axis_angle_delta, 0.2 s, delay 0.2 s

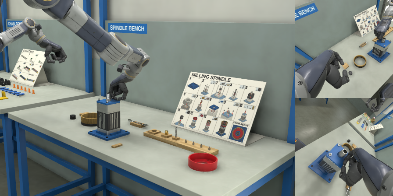R 544 -29 1010, -1 0 -100, -15 99 0, 0, tips 18 36 106, 19 57 108, 7 44 64, -9 41 57, -21 40 52. L 462 352 1152, -8 -33 -94, -97 25 -1, 8, tips 18 -30 106, 18 -64 108, 6 -43 74, -10 -40 66, -21 -39 59. Base. Camera -478 -1222 1382, 70 68 -22, 70 -71 1

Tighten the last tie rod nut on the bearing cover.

right position: 0.0 -0.3 0.0; rotation: -0.01 -0.01 -1.00 38.4; gripper: 0.0; thumb: 0.1 0.5 -0.2; index: 0.0 -0.6 -0.3; middle: 0.0 0.1 -0.1; ring: -0.1 0.2 -0.1; little: 0.0 0.1 -0.1
left position: 0.0 0.0 0.0; gripper: 0.9; thumb: 0.0 0.0 0.0; index: -0.1 0.0 0.0; middle: 0.0 0.0 0.0; ring: 0.0 0.0 -0.1; little: 0.0 0.0 0.0
base: 0.0 0.0 0.0
